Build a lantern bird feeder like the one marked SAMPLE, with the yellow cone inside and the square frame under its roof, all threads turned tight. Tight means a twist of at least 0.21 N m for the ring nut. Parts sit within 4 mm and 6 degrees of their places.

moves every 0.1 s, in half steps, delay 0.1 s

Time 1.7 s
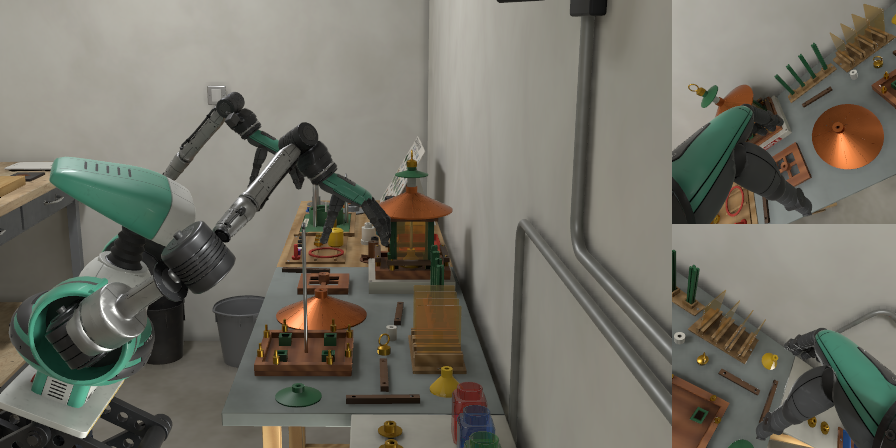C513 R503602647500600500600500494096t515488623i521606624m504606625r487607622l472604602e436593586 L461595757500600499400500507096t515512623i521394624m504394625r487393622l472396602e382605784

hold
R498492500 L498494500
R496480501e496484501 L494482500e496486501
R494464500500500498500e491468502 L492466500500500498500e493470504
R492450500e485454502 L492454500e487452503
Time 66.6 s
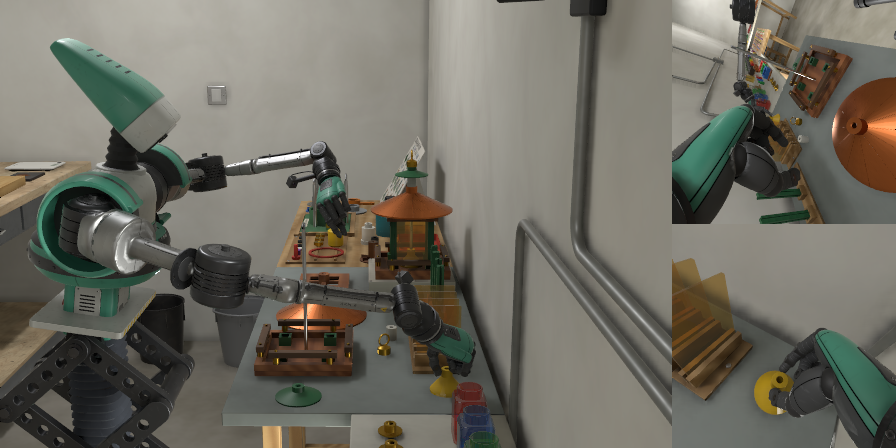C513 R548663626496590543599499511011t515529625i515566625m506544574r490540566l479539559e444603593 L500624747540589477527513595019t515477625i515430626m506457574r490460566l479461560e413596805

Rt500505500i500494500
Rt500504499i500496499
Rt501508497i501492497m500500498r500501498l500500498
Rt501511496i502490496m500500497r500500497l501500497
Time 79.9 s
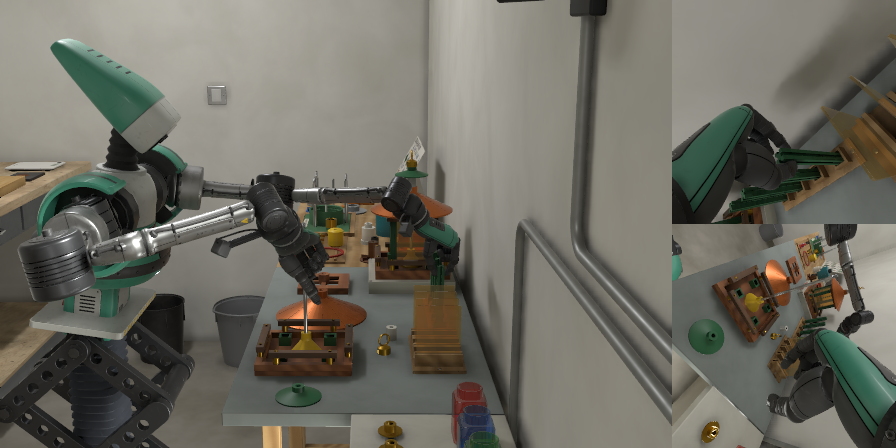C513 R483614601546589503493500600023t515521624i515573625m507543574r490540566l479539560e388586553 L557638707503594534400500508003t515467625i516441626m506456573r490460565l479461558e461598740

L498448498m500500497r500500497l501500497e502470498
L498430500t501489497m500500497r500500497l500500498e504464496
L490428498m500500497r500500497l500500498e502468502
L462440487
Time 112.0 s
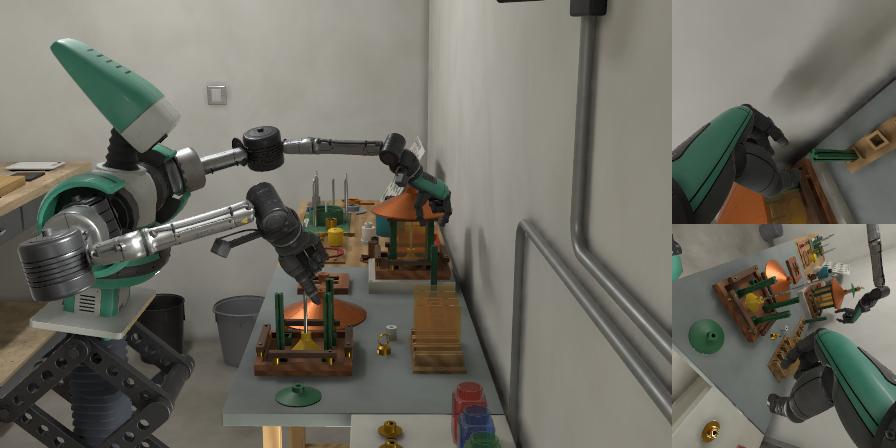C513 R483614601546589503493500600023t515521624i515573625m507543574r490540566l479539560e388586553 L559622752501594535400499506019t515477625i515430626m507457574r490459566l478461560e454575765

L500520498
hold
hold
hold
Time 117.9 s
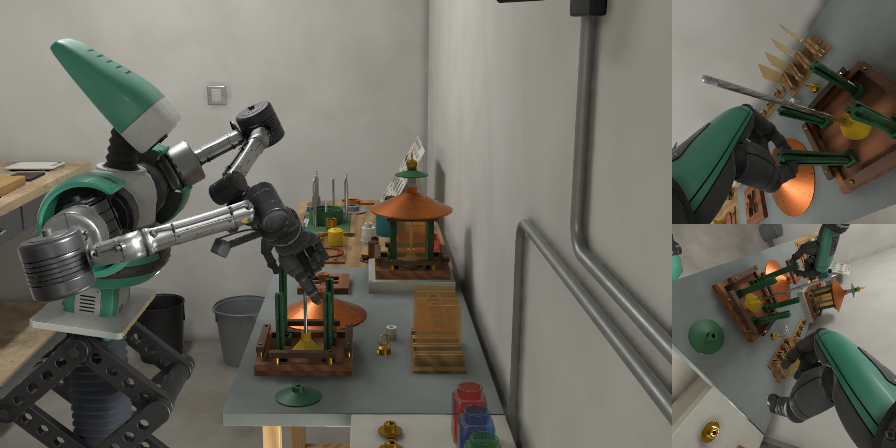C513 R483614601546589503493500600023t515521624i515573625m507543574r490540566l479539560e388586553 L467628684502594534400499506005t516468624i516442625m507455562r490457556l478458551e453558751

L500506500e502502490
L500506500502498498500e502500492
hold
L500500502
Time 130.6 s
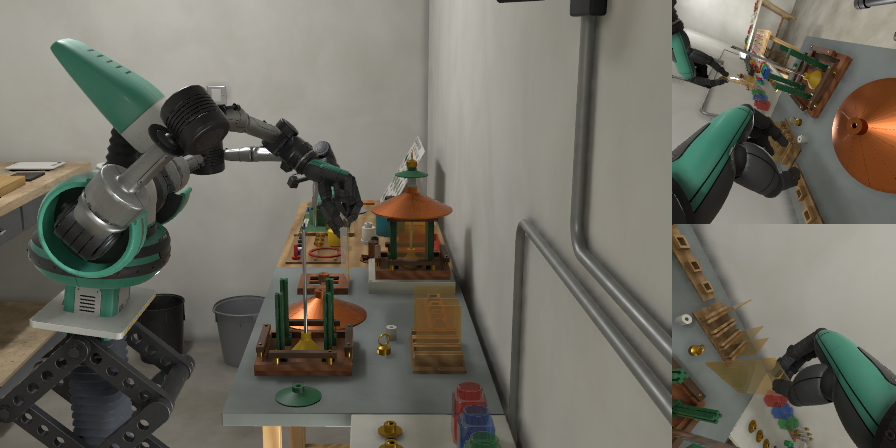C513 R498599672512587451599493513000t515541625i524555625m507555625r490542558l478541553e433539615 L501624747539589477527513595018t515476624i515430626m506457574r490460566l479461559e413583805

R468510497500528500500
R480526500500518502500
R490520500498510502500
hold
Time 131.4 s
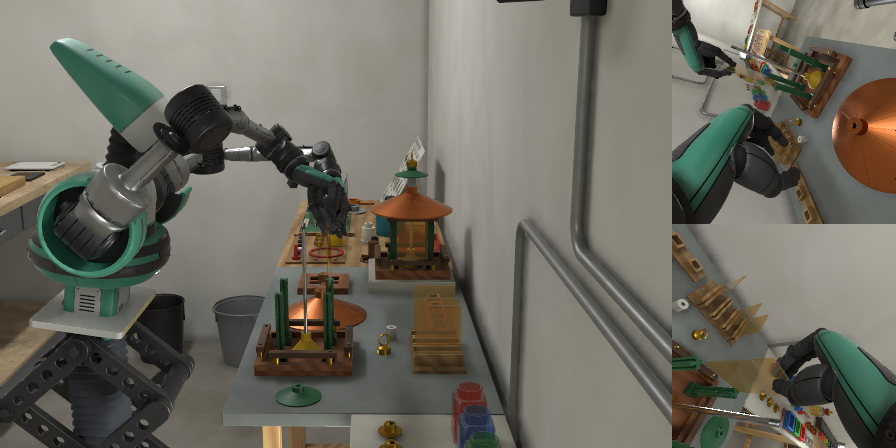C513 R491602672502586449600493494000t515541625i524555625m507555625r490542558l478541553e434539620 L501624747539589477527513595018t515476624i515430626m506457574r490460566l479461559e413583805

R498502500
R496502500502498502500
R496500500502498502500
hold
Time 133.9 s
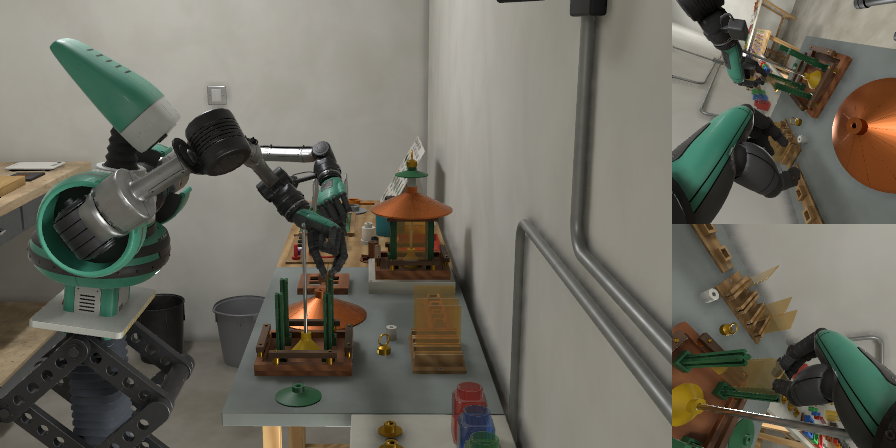C513 R490628672502587451600495496000t515541625i524555625m507555625r490542558l478541553e443551621 L501625747539589477527513595018t515476624i515430626m506457574r490460566l479461559e413583805

R500536500
R498520502t501504499i500498499m500498499
Rt499500500i500499500m500499500
Rt500499500i500501500m500501500
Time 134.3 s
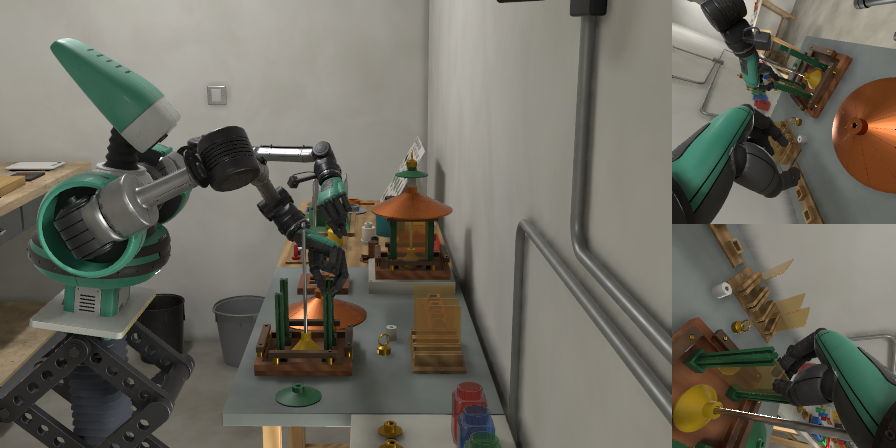C513 R490637672502587451600495496000t516541625i524555625m507555625r490542558l478541553e447558621 L501625747539589477527513595018t515476624i515430626m506457574r490460566l479461559e413583805

Rt500499500i500502500m500502500
Rt500498500i500503500m500503500
Rt500497500i500503500m500503500
Rt500491500i500508500m500508500r500500502l500499502
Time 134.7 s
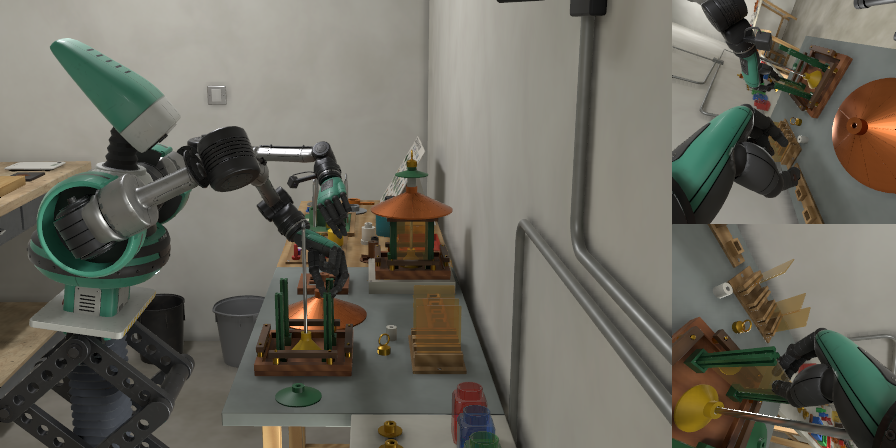C513 R490637672502587451600495496003t515539625i524557625m507557625r490542558l478541553e447558621 L501625747539589477527513595018t515476624i515430626m506457574r490460566l479461559e413583805

Ri500506500m500506500r500500504l500499504
Rr500499503
Rr500500502l500500503
Rr500500502
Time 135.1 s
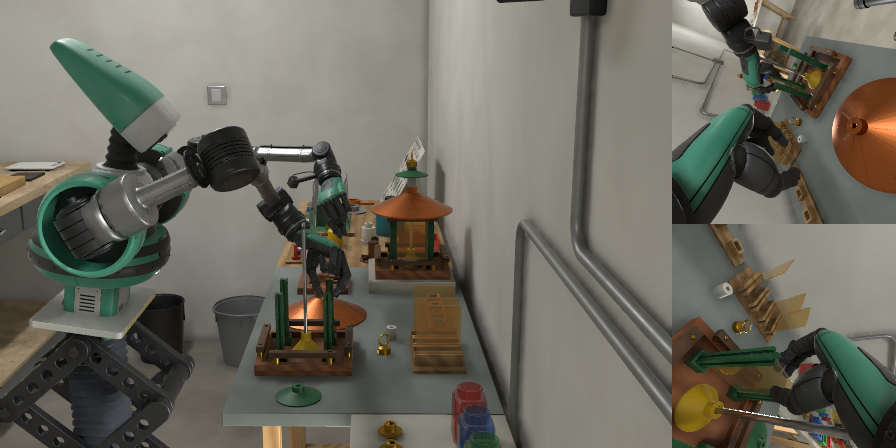C513 R490637672502587451600495496018t515531625i524564626m507564625r490541561l478540556e447558621 L501625747539589477527513595018t515476624i515430626m506457574r490460566l479461559e413583805

Rr500500502l500500502
R500484498r500500502
R500460498r500500502
R516446508500494500500r500500502
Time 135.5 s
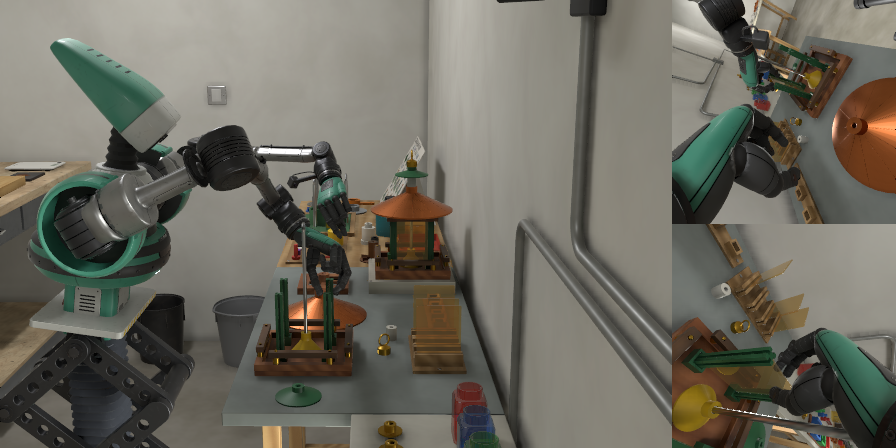C513 R490634671502587451600495496019t515530625i524564626m507564625r490541563l478540558e446557621 L501625747539589477527513595018t515476624i515430626m506457574r490460566l479461559e413583805

R543448527500482500500l501499501
R565458539500474502500r500499501
R577468544500468502500r500499501e504504518
R579474542500464500500
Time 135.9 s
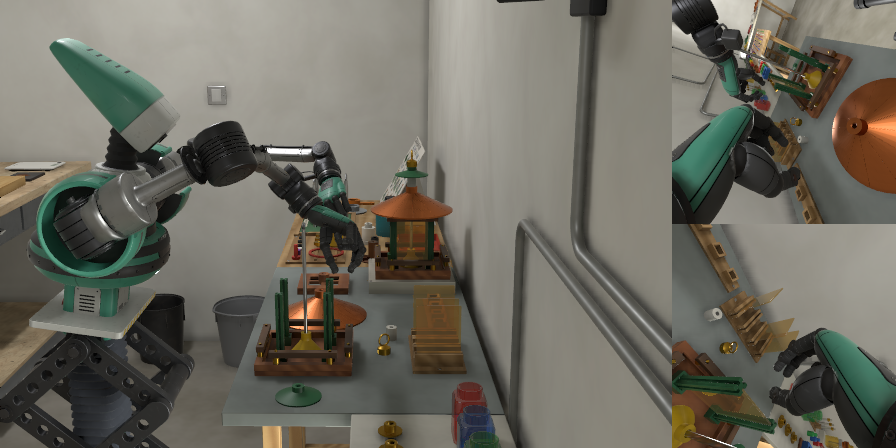C513 R501624678508587451599497510019t515530625i524564626m507564625r490541565l479539559e445555621 L501624747539589477527513595018t515476624i515430626m506457574r490460566l479461559e413583805

R575476538500462500500
R571478532500464500500
R569478526500464500500
R566478521500462500500
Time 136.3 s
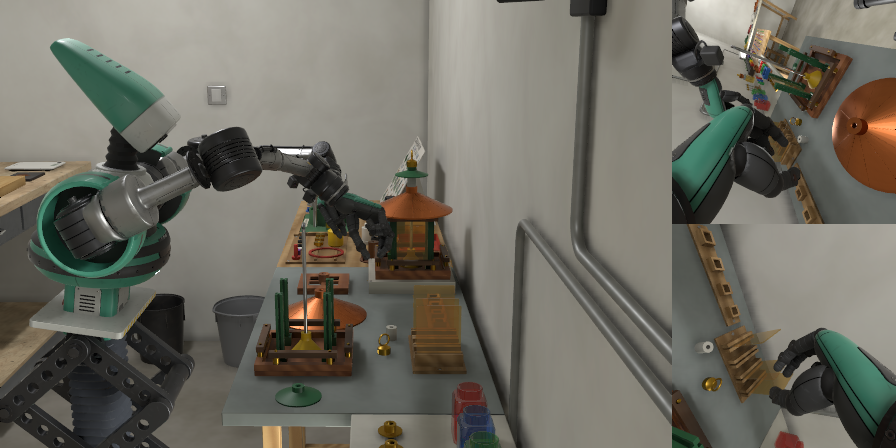C513 R517619686520587455593498536019t515530625i524564626m507564625r490540566l479539560e447558624 L501624747539589477527513595018t515476624i515430626m506457574r490460566l479461559e413583805

R560480515500462498500e504510496
R556480509500464498500
R552480503500464500500
R546482497500464500500
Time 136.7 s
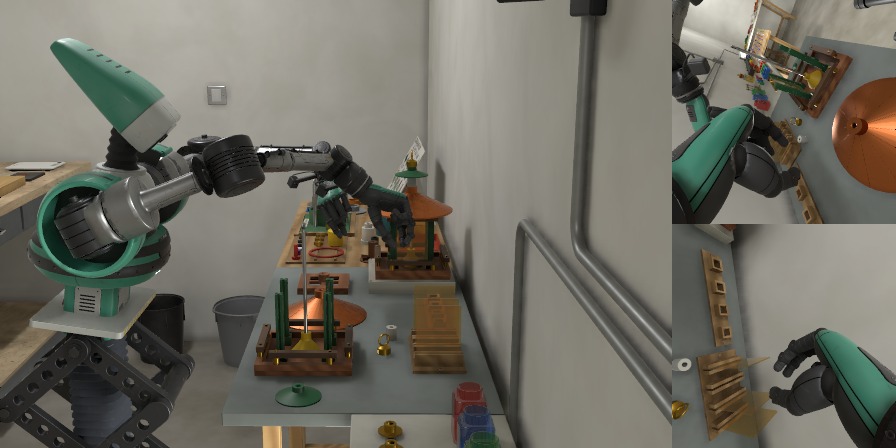C513 R531615690531587461580498560019t515530625i524564626m507564625r490540566l479539560e448561624 L501624747539589477527513595018t515476624i515430626m506457574r490460566l479461559e413583805

R542482491500464500500
R538484485500464500500
R534484481500464500500
R529484473500464500500
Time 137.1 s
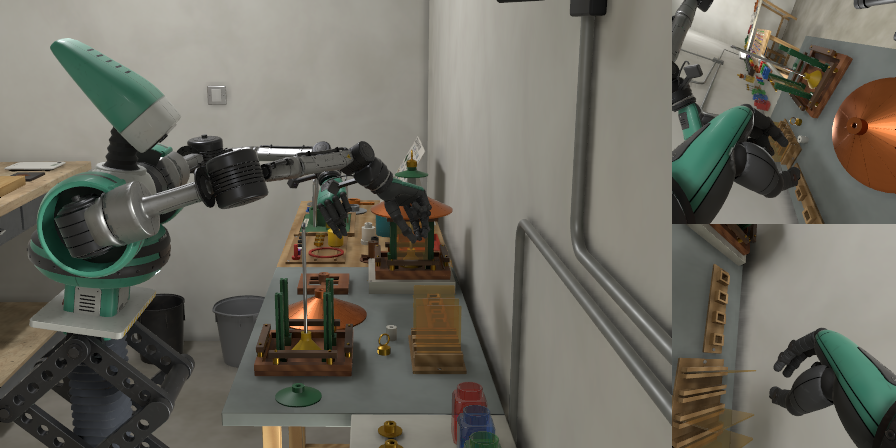C513 R540611688540587471560499580019t515530625i524564626m507564625r490540566l479539560e450566621 L501625747539589477527513595018t515476624i515430626m506457574r490460566l479461559e413583805

R525486467500464500500
R521488460500464500500
R515488454498464500500
R511488448498464500500
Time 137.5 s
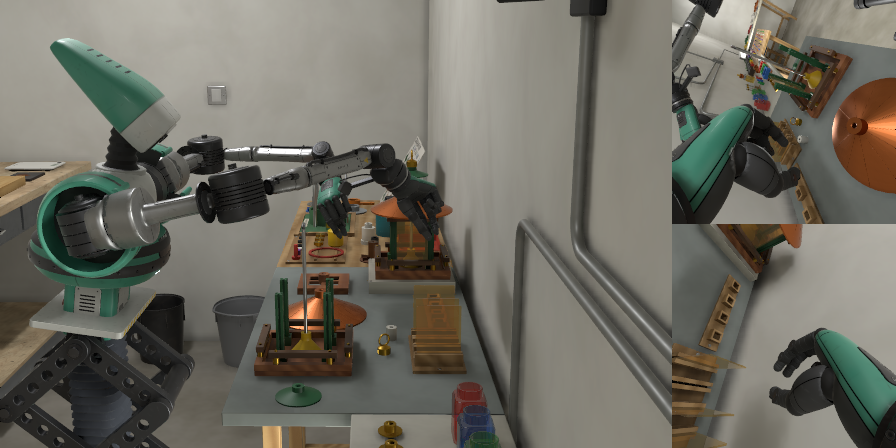C513 R546608681546587483537499593019t515530625i524564626m507564625r490540566l479539560e451572616 L501625747539589477527513595018t515476624i515430626m506457574r490460566l479461559e413583805

R505488444500462500500
R501510446500466500500
R501550454500476500500e497532472
R501582470498484500500e497540476
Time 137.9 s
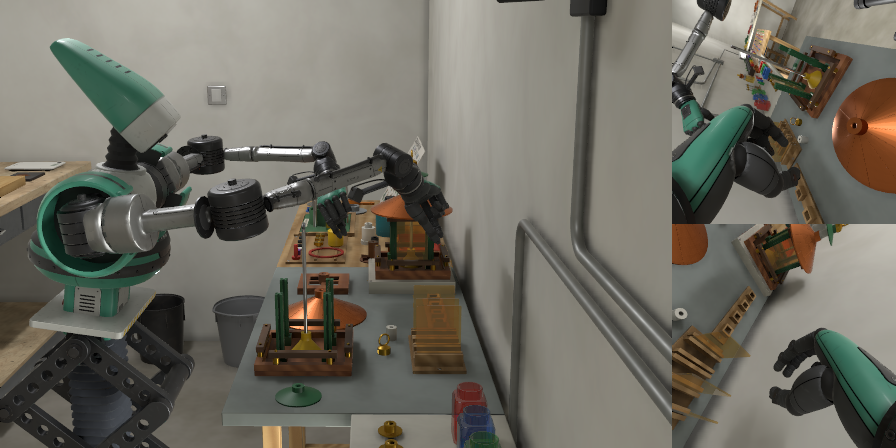C513 R547609670549587495512499599019t515530625i524564626m507564625r490540566l479539560e451578610 L501624747539589477527513595018t515476624i515430626m506457574r490460566l479461559e413583805

R500598484498492500500e498546482
R498592494500496500500e500544488
R498574498e498534494
R498546500
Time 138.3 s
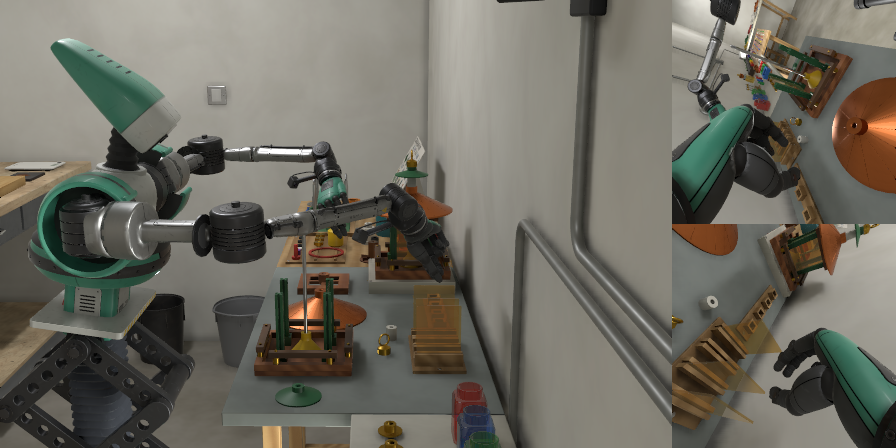C513 R547628667549587498506499600019t515530625i524564626m507564625r490540566l479539560e451587606 L501625747539589477527513595018t515476624i515430626m506457574r490460566l479461559e413583805

R498520500
hold
R500498500
hold
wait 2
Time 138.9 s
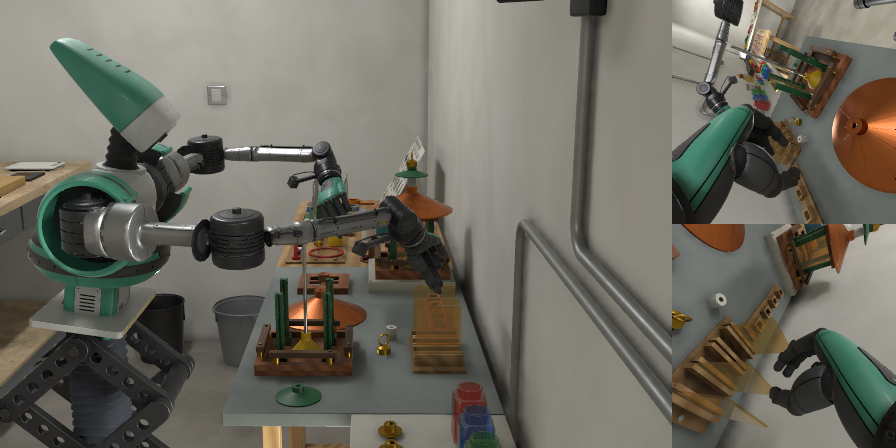C513 R547633667549587498506499600019t515530625i524564626m507564625r490540566l479539560e451590605 L501625747539589477527513595018t515476624i515430626m506457574r490460566l479461559e413583805

R500496500
hold
hold
hold
R498522500
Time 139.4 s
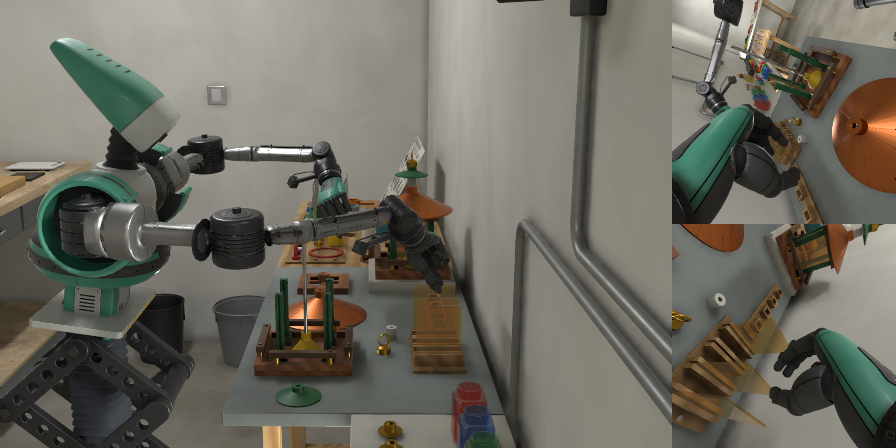C513 R547632667549587498506499600019t515530625i524564626m507564625r490540566l479539560e451590605 L501625747539589477527513595018t515476624i515430626m506457574r490460566l479461559e413583805

R498542500
R500548498
R500540498
R500522500
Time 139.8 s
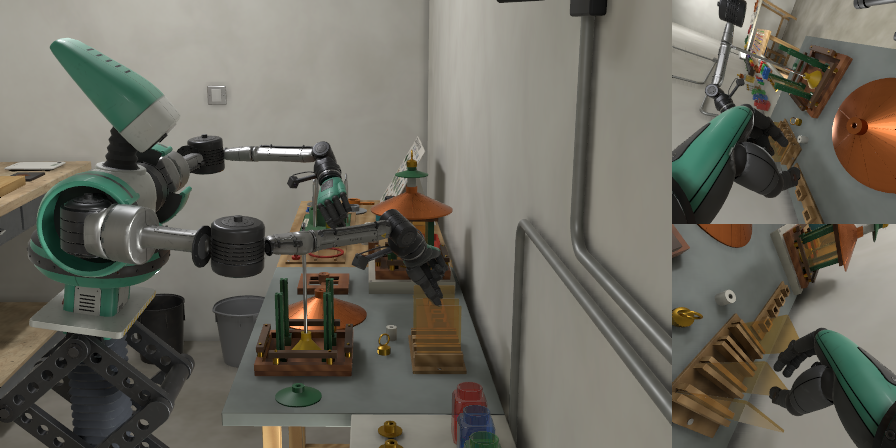C513 R547641666549587498506499600019t515530625i524564626m507564625r490540566l479539560e450594606 L501625747539589477527513595018t515476624i515430626m506457574r490460566l479461559e413583805

hold
hold
R498500500t500504500i500497500m499497500
Rt500507500i500494500m499495500
Rm500495500
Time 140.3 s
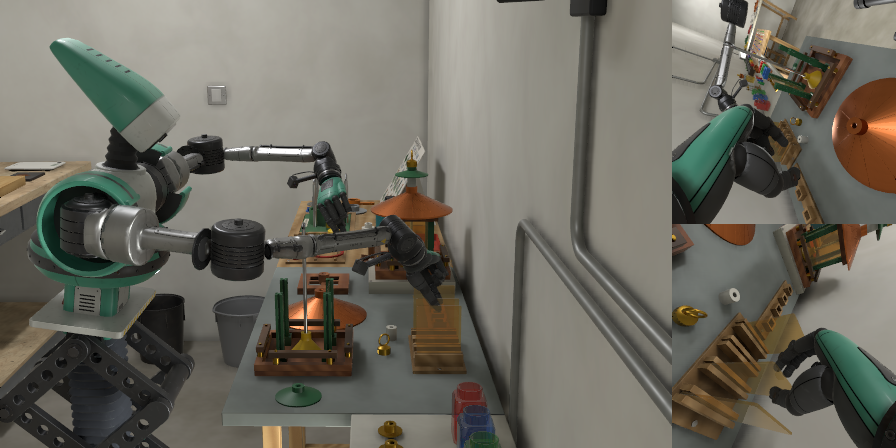C513 R547642667550587498506499600018t515531625i524564626m507564625r490540566l479539560e450595606 L501624747539589477527513595018t515476624i515430626m506457574r490460566l479461559e413583805

Rt500506500i500494500m500495500
Rt500506500i500494500m500495500
Rt500506500i500494500m500495500
R500494500i499494500m500495500
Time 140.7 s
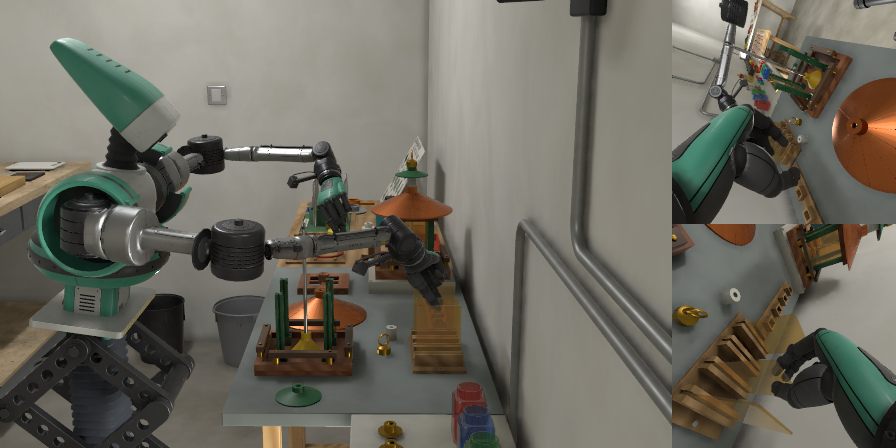C513 R547643667549587498506499600003t515539625i524556626m506557625r490540566l479539560e450595606 L501625747539589477527513595018t515476624i515430626m506457574r490460566l479461559e413583805

R500472500t500503498i499497499m500499499
R500446500t500508497i499496498m500498498r500500499l500500499
R498426500t501511496m500498498r500500497l501500497
R494418502i499496498m500497499e500456496
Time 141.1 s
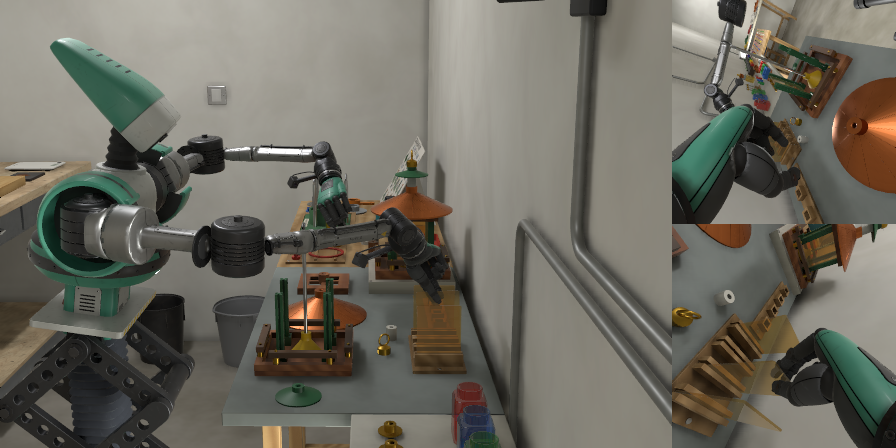C513 R547637667550587498506499600000t515539625i524554626m506555625r490540566l479539559e450593605 L501625747539589477527513595018t515476624i515430626m506457574r490460566l479461559e413583805

R484420508r500500497l501500497e498454490
R470426515t501509497m499496498r500500497l500500497e492460480
R445434527502500500500e485464464
R423440536r500500497l500501498e477464453
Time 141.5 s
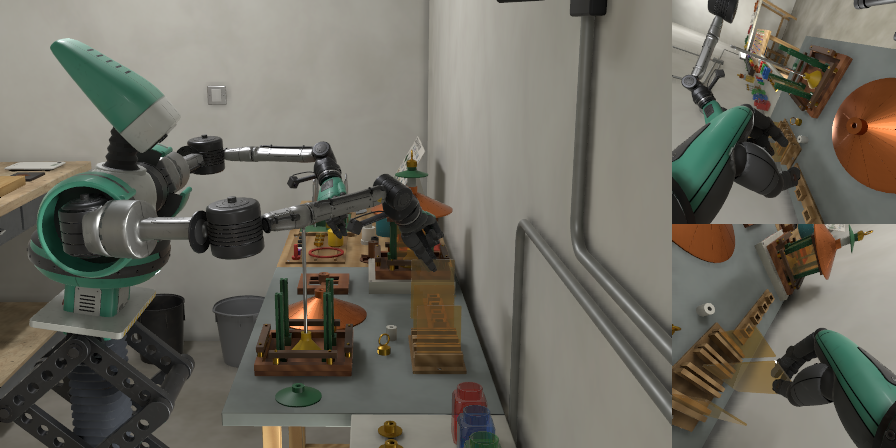C513 R543620668550587497506499600000t515541625i524554626m506555625r490540562l479539556e450584603 L501625747539589477527513595018t515476624i515430626m506457574r490460566l479461559e413583805

R411446538504500500500e473462453
R407450536
R405452534504500500500r500501499l500501499
R403456532
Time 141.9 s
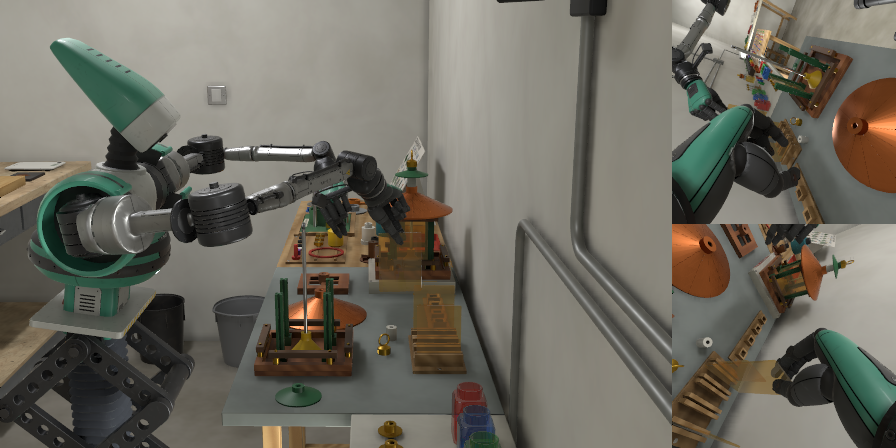C513 R525608676550586499506497600000t515541625i524554626m506555625r490540559l479540554e444576593 L501624747540589477527513595018t515476624i515430626m506457574r490460566l479461559e413583805

R401458528504500502500e473466469
R399462526r499501499l500501499e469466469
R396468520502500502500e471470473
R394472516502500500500e471474475
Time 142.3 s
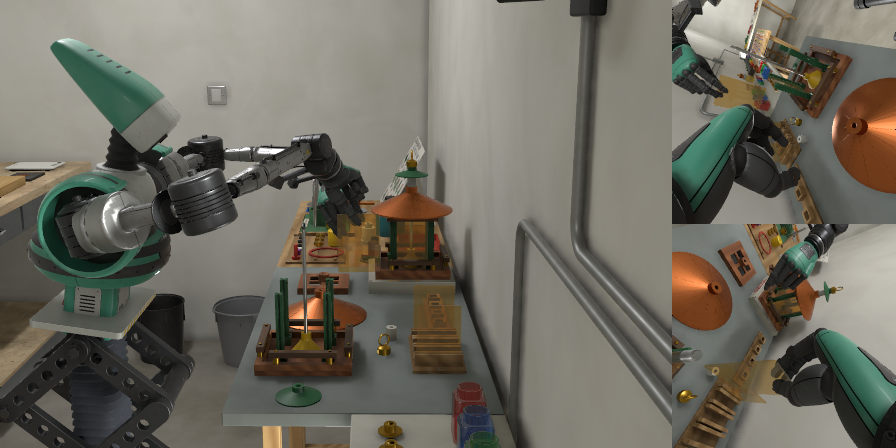C513 R503599682550587501506495600000t515541625i524554626m506555625r490541558l478541553e438569586 L501625747539589477527513595018t515476624i515430626m506457574r490460566l479461559e413584805

R396480512504500500500e469478473
R404496508
R440524503
R478548502
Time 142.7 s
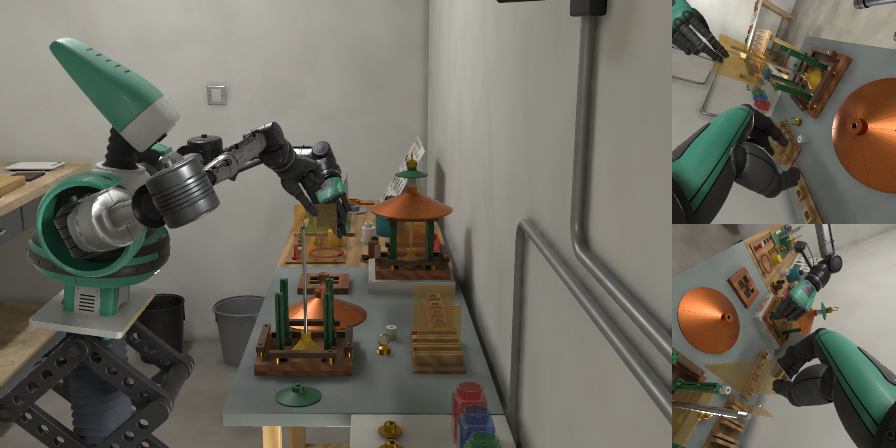C513 R481595684550586503507493600000t515541625i524554626m506555625r490542558l478542552e431564580 L500624747539589477527513595018t515476624i515430626m506457574r490460566l479461559e413583805

R498538500
hold
R500500500
hold
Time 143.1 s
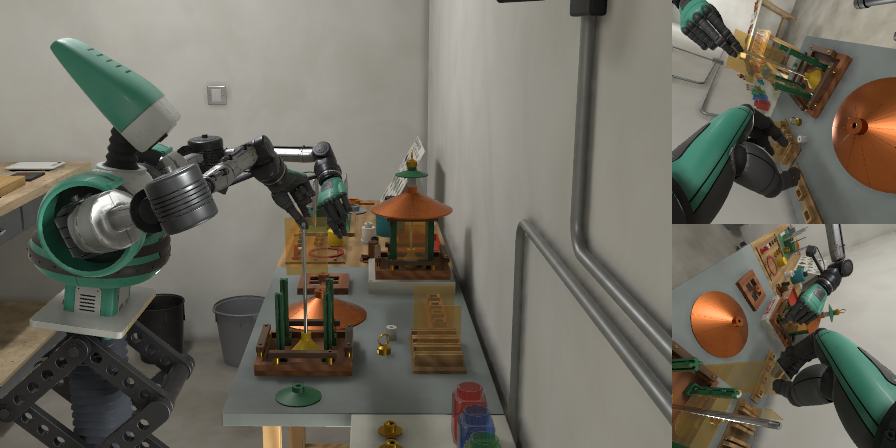C513 R478602684550587503507493600000t515541625i524554626m506555625r490542558l478542552e431566578 L501625747539589477527513595018t515476624i515430626m506457574r490460566l479461559e413583805

hold
R500502498502502502500
R500504496502504502500
R498504496
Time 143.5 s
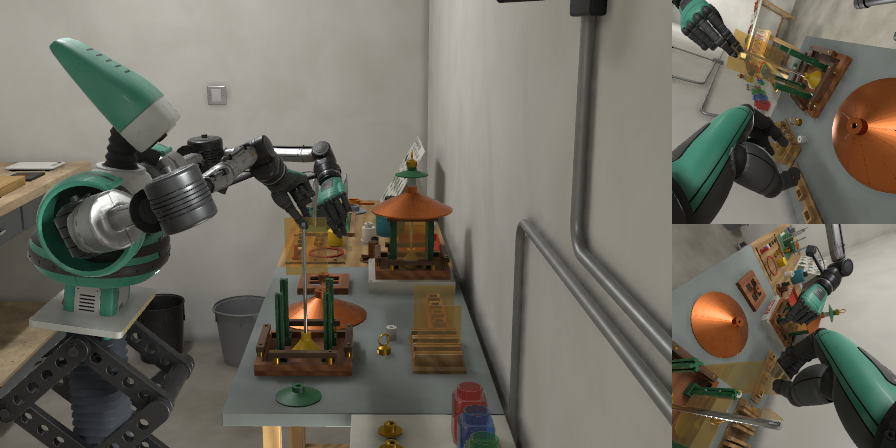C513 R478602684549587503507493599000t515541625i524554626m506555625r490542558l478542552e431567578 L501624747539589477527513595018t515476624i515430626m506457574r490460566l479461559e413583805

hold
hold
hold
R502504500
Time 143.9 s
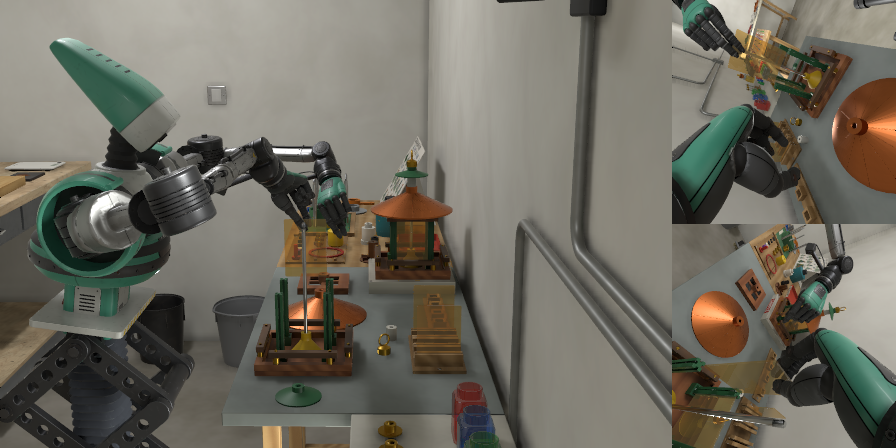C513 R478603684549587502508493599000t515541625i524554626m506555625r490542558l478542552e431567578 L501624747539589477527513595018t515476624i515430626m506457574r490460566l479461559e413583805

R502508498
R500512498
R498510500
R500506500
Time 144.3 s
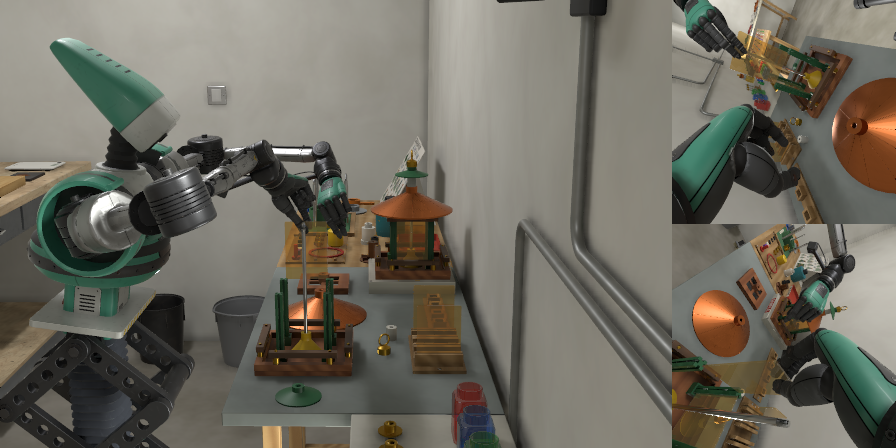C513 R478605684549587502508493599000t515541625i524554626m506555625r490542558l478542552e431568578 L501625747539589477527513595018t515476624i515430626m506457574r490460566l479461559e413583805

R500502500
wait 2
Lt500502501i500498501
Lt499509502i501489502m500499512
Lt499521502i502478501m499487534
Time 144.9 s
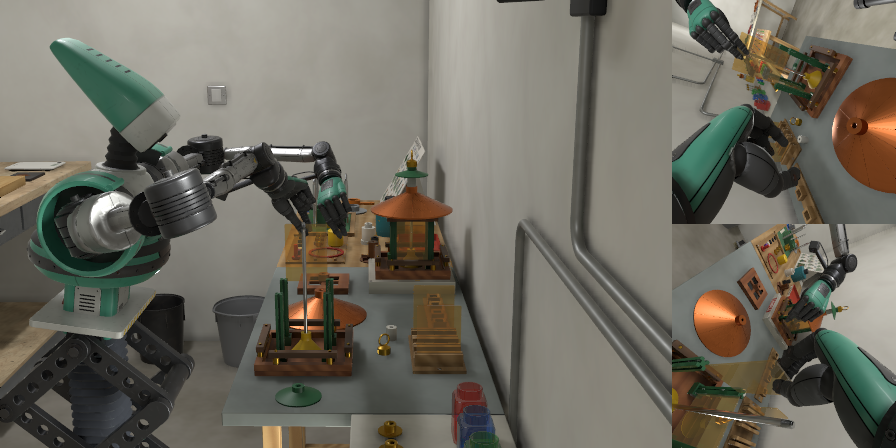C513 R478606684549587502508493599000t515541625i524554626m506555625r490542558l478542552e431568578 L501625747539589477527513595019t515477624i515429626m506457574r490460566l479461559e413583805

Lt500529499i505474499m499456547
Lt501526497i504477497m499443537
Li506486497m501457517
Lt500507498m502475501
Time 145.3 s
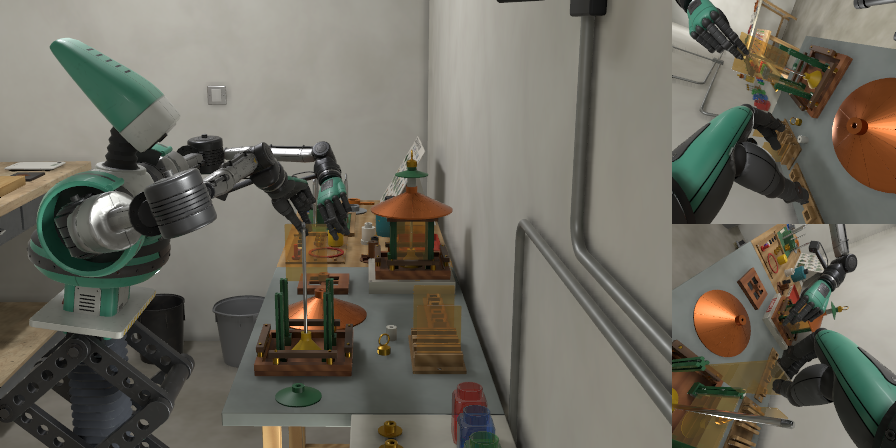C513 R478606684549587502508493599000t515541625i524554626m506555625r490542558l478542552e431568578 L501625747539589477527513595081t515505625i520400626m505419624r490460566l479461559e413583805

hold
hold
R500524500 Lm500498500
R498550500e504514500
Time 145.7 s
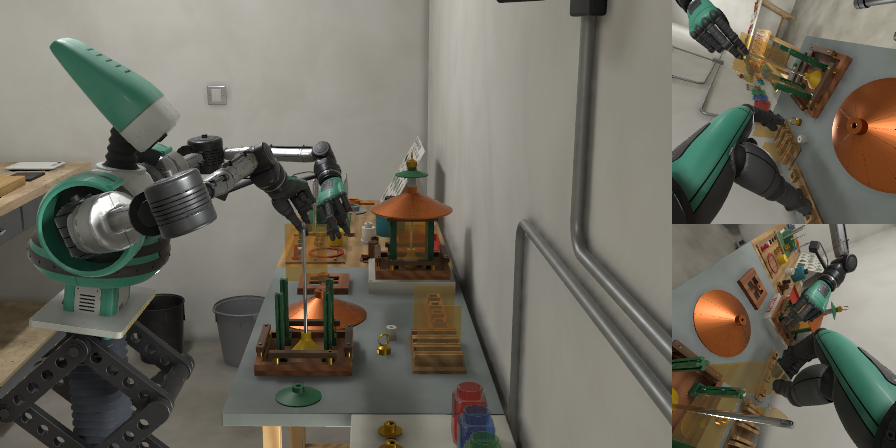C513 R478606684549587502508493599000t515541625i524554626m506555625r490542558l478542552e431568578 L501625747539589477527513595096t515512623i523394624m507394625r490460566l479461559e413583805

R498564500e506518500
R500566500e506524500
R500568500 Le500496502
R498570500
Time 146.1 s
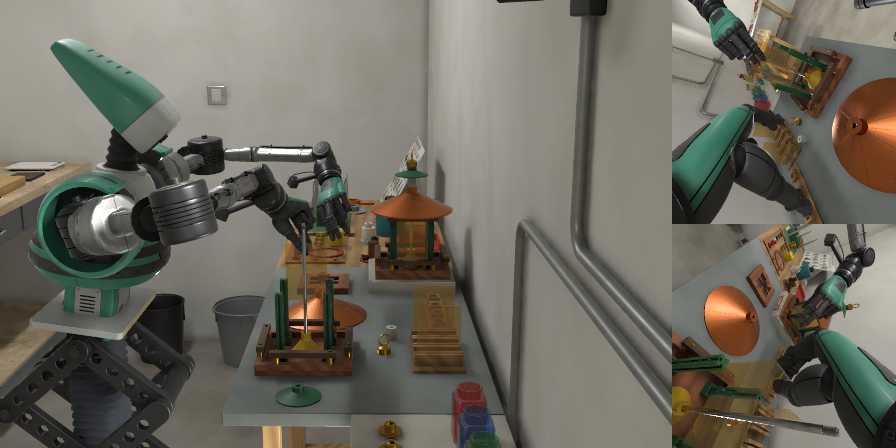C513 R478618684549587502509493599000t515541625i524554626m506555625r490542558l478542552e432572577 L501625747539589477527513595096t515512623i523394624m507394625r490460566l479461559e413584805

R498566500
R498564498
R500544500
R500526500t501506498m500497499
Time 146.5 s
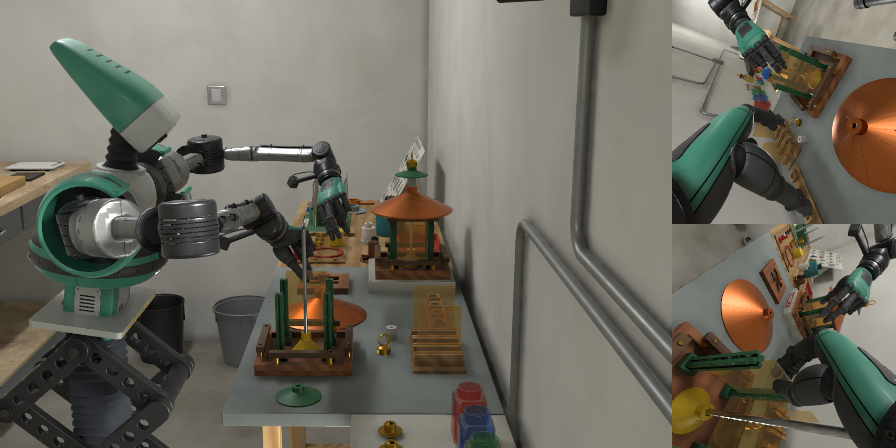C513 R478633684549587502509493599000t515541625i524554626m506555625r490542558l478542552e434579577 L501625747539589477527513595096t515512623i524394624m506394625r490460566l479461559e413583805

R498512500t500502500i500499500m500499500
Rt500499500i500501500m500501500
Rt500499500i500502500m500501500
Rt500498500i500502500m500502500
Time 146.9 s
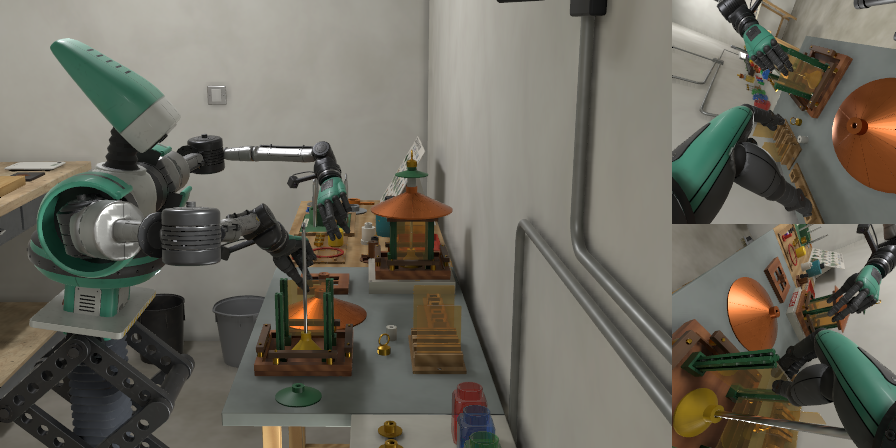C513 R478637684549587502509492599001t515539625i524555626m506556626r490542558l478542552e435582577 L501624747539589477527513595096t515512623i524394624m506394625r490460566l479461559e413583805

Rt500498500i500503500m500503500
Rt500494500i500505500m500506500r500500501l500499501
Rt500492500i500508500m500507500r500498503l500498504
Rm500504500r501497504l500500503
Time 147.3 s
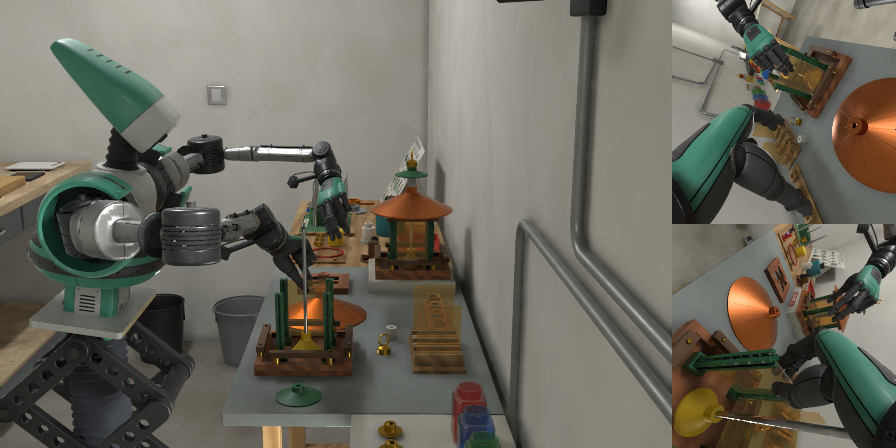C513 R478637684549587502509492599007t515536625i524558626m506560625r490542558l478541552e435582577 L501625747539589477527513595096t515512623i524394624m506394625r490460566l479461559e413583805

R500500500i500503500r500499505l500500503
Rl500500503
Rr500501503l500500502
Ri499500500r500500502l500500502
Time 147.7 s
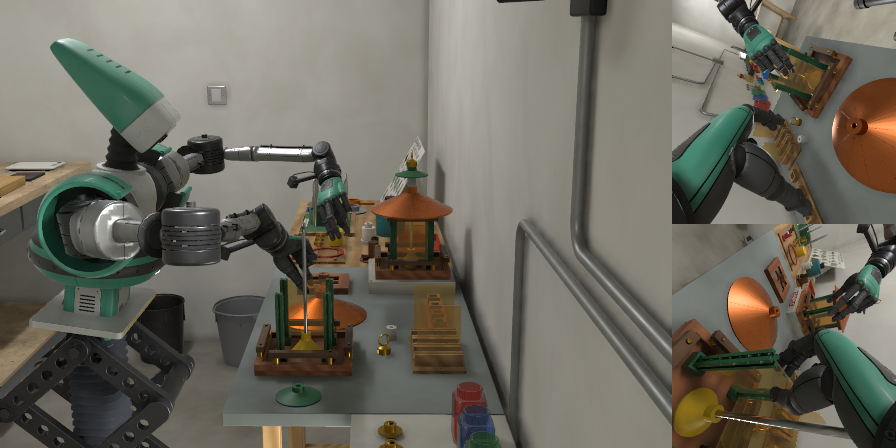C513 R478637684549587502509492599019t515530625i524564626m506564625r490540563l478540557e435582577 L501625747539589477527513595096t515512623i524394624m506394625r490460566l479461559e413583805

Rr500500502l501500501
R500494500l501499502
R500470500
R502446506498500500500
R509444542490502500500
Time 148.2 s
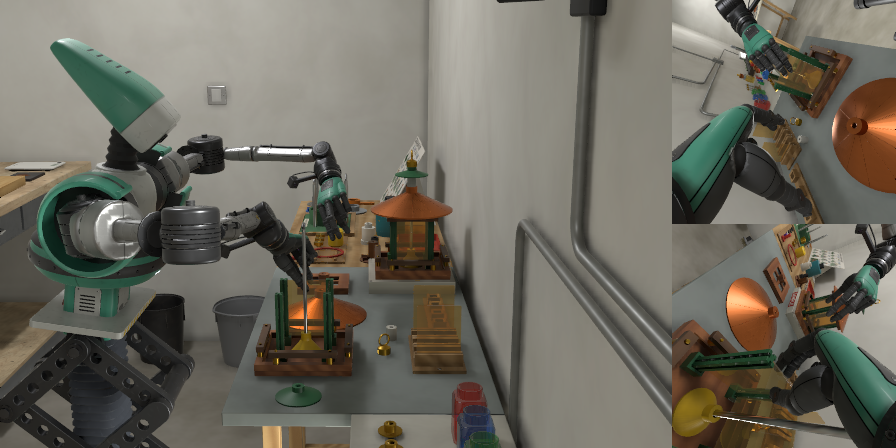C513 R478634684549587502509492599019t515530625i523564626m506564625r490540566l479540559e434580577 L501625747539589477527513595096t515512623i524394624m506394625r490460566l479461559e413583805

R518456578482502500500e558446595
R534464597474506499500
R548466591470510497500
R559464565470516495500
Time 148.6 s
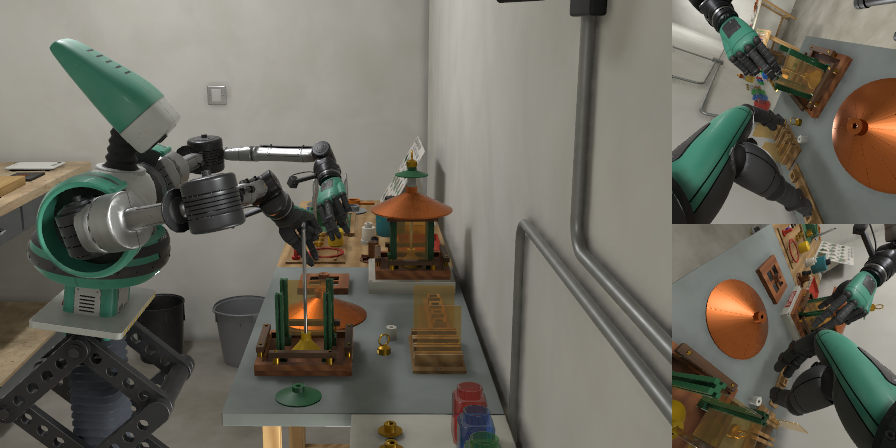C513 R482624697549586490511505599019t515530625i523564626m506564625r490540566l479540560e444570595 L501625747539589477527513595096t515512623i524394624m506394625r490460566l479461559e413583805

R569464532470520493500 L500498494t500497501i500503501m500503500
R580466494472524491500e502470572 L509500472502500498500t500492501i500508501m500508500
R587472466476526489500e497476548 L521502448502498498500t500489501i500511501m500512500
R587474446480526490500 L534504425502494498500t500488500i500512500m500512500
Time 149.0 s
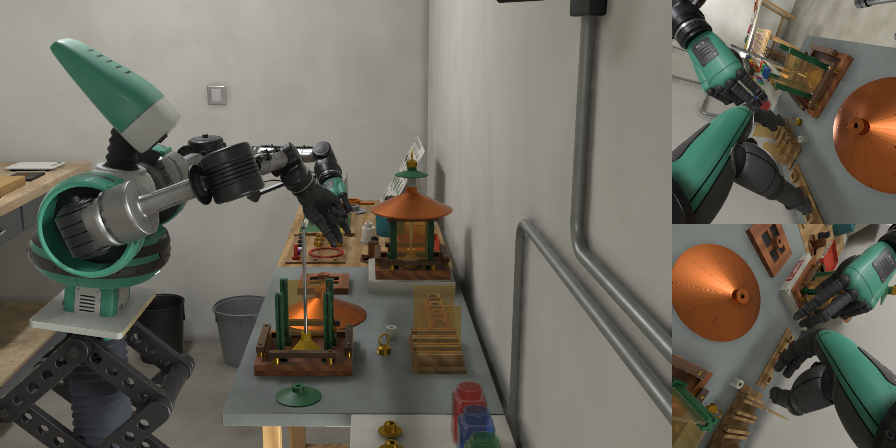C513 R497617705549579464526527593019t515530625i523564626m506564625r490540566l479540560e448562618 L501625745540589477527512595096t515509624i523398625m506397625r490460566l479461559e414582805

R582478432482526492500 L540506411504494498500t500488500i500511500m500512500e557476469
R568478417486522494500 L542504403504494496500t500488500i500511500m500512500e561472459
R550478407490514494500 L542504403502494496500t500486500i500511500m500512500e563472453
R530480397496506496500 L540506403502492496500t500487500i500511500m500512500e563478449
